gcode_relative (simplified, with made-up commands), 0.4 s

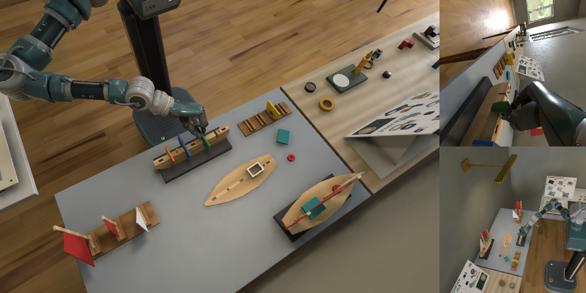R 531 -89 113, 65 6 -76, 6 99 13, 0, tips 14 38 124, 16 53 126, 6 45 62, -10 43 55, -22 42 50. Base. Camera 874 -294 825, -34 29 -89, 55 83 6

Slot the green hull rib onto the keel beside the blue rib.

G91 G1 X0.0 Y-0.3 Z-8.2
M100 (thumb) 1.2 0.1 -0.7
